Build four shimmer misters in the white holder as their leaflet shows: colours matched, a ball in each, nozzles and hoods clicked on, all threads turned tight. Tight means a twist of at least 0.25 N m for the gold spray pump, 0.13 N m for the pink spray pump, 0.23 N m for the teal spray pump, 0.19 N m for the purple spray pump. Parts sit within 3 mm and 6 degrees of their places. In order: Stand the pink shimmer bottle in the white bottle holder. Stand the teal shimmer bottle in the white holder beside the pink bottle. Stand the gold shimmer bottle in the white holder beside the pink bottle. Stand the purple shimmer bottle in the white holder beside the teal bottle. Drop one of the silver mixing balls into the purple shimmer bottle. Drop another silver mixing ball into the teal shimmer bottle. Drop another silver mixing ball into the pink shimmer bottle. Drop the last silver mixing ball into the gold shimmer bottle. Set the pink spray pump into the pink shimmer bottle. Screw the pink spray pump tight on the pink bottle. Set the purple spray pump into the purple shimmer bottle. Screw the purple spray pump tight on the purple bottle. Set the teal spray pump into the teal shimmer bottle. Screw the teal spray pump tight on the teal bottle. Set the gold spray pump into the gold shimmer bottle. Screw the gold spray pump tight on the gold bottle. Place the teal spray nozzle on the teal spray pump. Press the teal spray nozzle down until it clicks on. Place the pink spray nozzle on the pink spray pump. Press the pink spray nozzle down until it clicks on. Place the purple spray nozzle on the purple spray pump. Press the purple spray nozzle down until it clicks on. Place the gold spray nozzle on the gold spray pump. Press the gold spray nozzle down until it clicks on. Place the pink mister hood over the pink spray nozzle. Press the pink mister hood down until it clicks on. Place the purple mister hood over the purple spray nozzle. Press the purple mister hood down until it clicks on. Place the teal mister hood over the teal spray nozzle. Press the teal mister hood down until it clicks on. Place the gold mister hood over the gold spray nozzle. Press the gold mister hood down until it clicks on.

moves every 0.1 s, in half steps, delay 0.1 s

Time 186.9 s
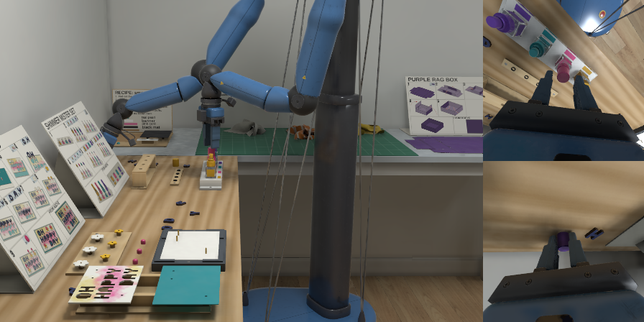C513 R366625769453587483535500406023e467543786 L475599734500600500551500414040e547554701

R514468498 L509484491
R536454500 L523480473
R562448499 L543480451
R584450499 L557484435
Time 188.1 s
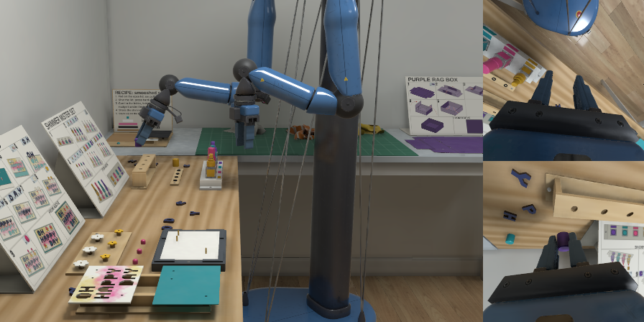C513 R415602768453587483535500406023e524556791 L506591697500600500551500414040e585554693

R602480499 L537500456
R600484499 L519500474
R600486499 L507500489
R600486499
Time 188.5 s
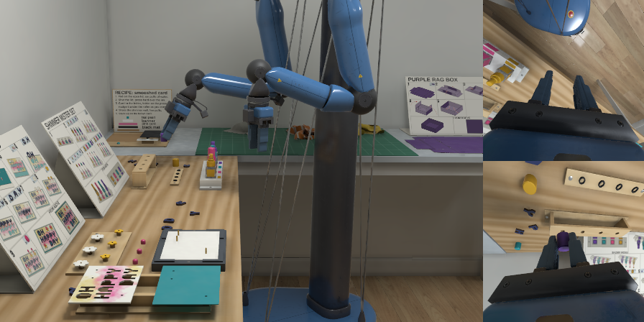C513 R438598768453587483535500406023e545550797 L513591689500600500551500414040e590552696

R600486499
R602490499
R604496499
R595502500
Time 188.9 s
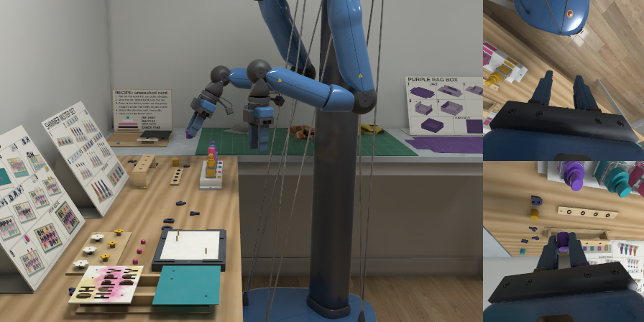C513 R457595767453587483535500406023e559542807 L513591689500600500551500414040e590552696

R576510500
R550520501
R522530500
R506528497
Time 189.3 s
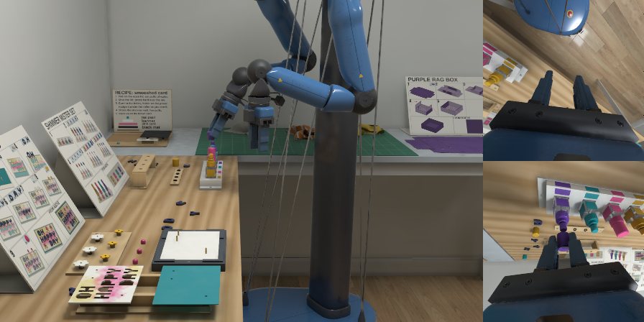C513 R475598768453586482535500406023e558532833 L513591689500600500551500414040e590552696

R502516498
hold
hold
hold
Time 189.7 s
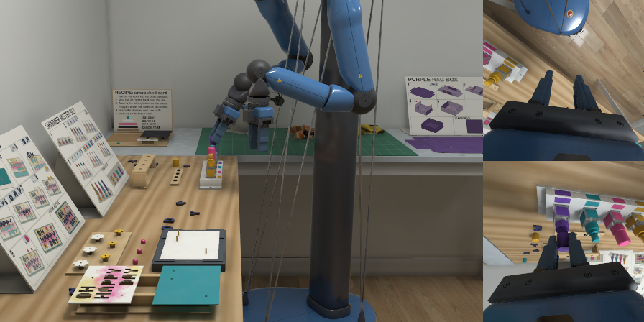C513 R475601767453587483535500406023e558533833 L513591689500600500551500414040e590552696

hold
hold
R498504498
R500512498
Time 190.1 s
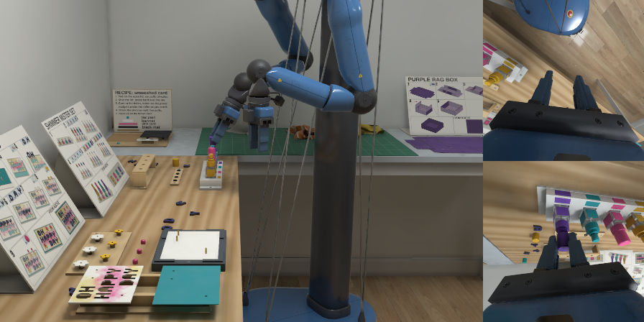C513 R475601767453587482535500406023e558533833 L513591689500600500551500414040e590552696

R500516500
R500512502
hold
hold
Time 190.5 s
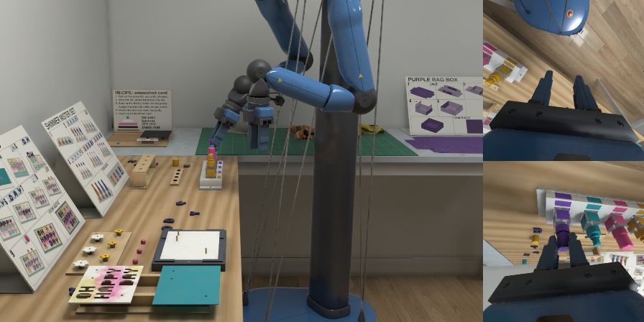C513 R475604767453586482535500406023e558533832 L513591689500600500551500414040e590552696

hold
R500500500500500500510
R500500500500500500507
hold
hold
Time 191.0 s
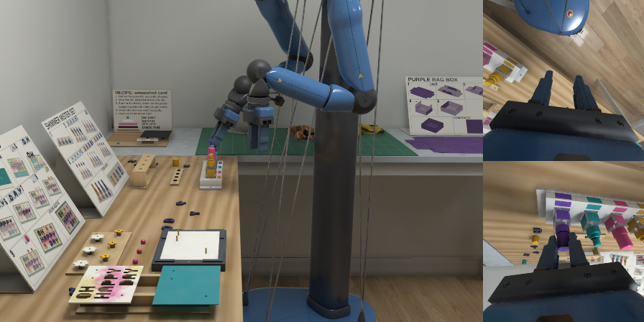C513 R475604767453587482535500406030e558533832 L513591689500600500551500414040e590552696

R500492500500500498500
R502480500501500494500
R504474502506500483500
R504474502513500470500
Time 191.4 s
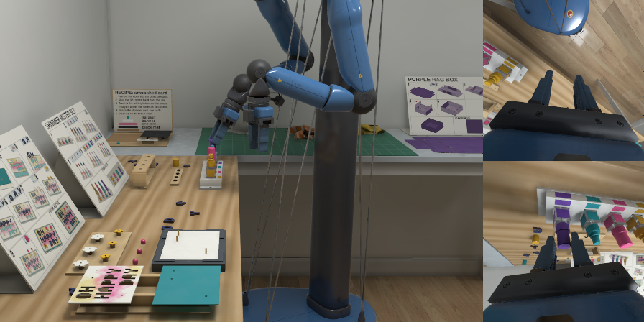C513 R476601768457589483535500406030e560534828 L513591689500600500551500414040e590552696

R504478500516500464500
R500484498516500460500
R496494498516500460500
R494508499514500460500
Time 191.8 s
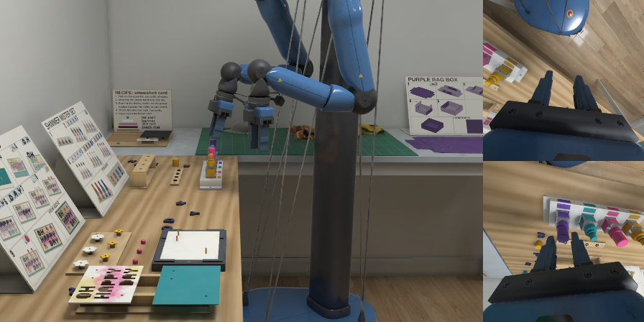C513 R476597767478597492535500406030e555542817 L513591689500600500551500414040e590552696

R496512498511500469500
R498506500506500485500
hold
hold
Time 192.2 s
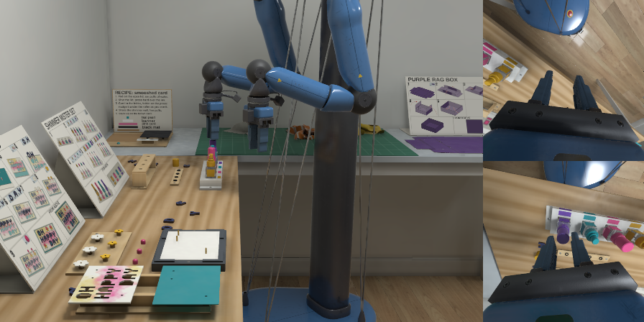C513 R475599767500600500535500406030e544550806 L513591689500600500551500414040e590552696

hold
hold
R498500498500500500470
hold
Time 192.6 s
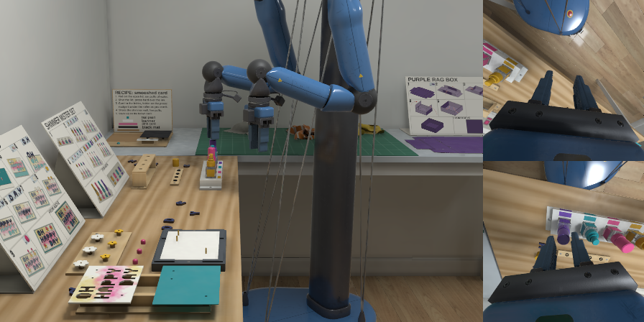C513 R475598767500600500535500406030e544550806 L513591689500600500551500414040e590552696

hold
hold
hold
hold
